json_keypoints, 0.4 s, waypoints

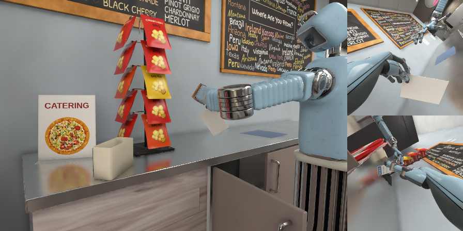R 458 -133 1326, 47 22 -85, 19 92 34, 88, tips 107 88 73, 26 183 112, 6 201 111, -15 184 111, -38 172 84. L 475 183 1299, 40 -39 -83, -45 71 -55, 0, tips 16 -78 124, 25 -88 127, 6 -90 127, -11 -90 123, -28 -93 107. Camera -322 997 1361, 81 -58 -9, -58 -81 1
{"right": {"points": [400.7, -159.4, 1428.4, 447.2, -182.8, 1307.6, 468.0, -83.7, 1344.4], "thumb": [107.1, 87.6, 73.2], "index": [26.3, 182.7, 112.1], "middle": [5.8, 200.7, 110.7], "ring": [-15.1, 184.1, 110.7], "little": [-38.3, 172.3, 83.6]}, "left": {"points": [426.7, 229.5, 1398.6, 470.3, 189.8, 1293.6, 479.3, 175.7, 1304.6], "thumb": [15.8, -78.1, 123.8], "index": [25.3, -88.4, 126.7], "middle": [5.6, -90.5, 127.2], "ring": [-11.1, -90.1, 122.5], "little": [-27.7, -93.2, 106.5]}}

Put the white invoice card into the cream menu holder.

{"right": {"points": [400.2, -159.3, 1428.5, 446.8, -182.6, 1307.8, 467.4, -83.8, 1344.5], "thumb": [107.1, 88.6, 73.3], "index": [26.0, 182.8, 112.7], "middle": [5.7, 200.6, 110.9], "ring": [-15.0, 184.1, 110.6], "little": [-38.1, 172.3, 83.9]}, "left": {"points": [422.0, 265.9, 1477.8, 454.0, 259.9, 1361.9, 465.2, 244.3, 1367.5], "thumb": [17.0, -89.7, 120.4], "index": [21.8, -81.0, 123.3], "middle": [5.4, -84.3, 125.2], "ring": [-11.1, -90.0, 122.6], "little": [-27.6, -93.0, 106.5]}}
